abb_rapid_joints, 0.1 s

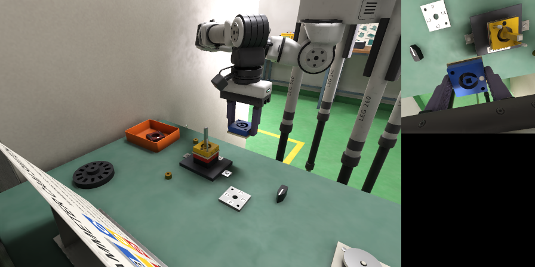R joints 47 97 -78 125 -77 96 -125, 609 105 132, -1 0 -100, 40 -92 0, 55. Torso joints 633. Base. Camera 945 510 390, -41 -78 -47, -88 48 -1
MoveAbsJ [47.3,97.1,-78.4,124.7,-77.0,95.5,-124.6], vmax, fine, tool0;
g_MoveTo 54.7;
Set_torso [632.5];
Set_base [0.0,0.0,0.0];

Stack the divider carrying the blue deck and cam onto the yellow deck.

MoveAbsJ [49.9,97.1,-77.8,118.7,-77.5,97.4,-132.9], vmax, fine, tool0;
g_MoveTo 44.8;
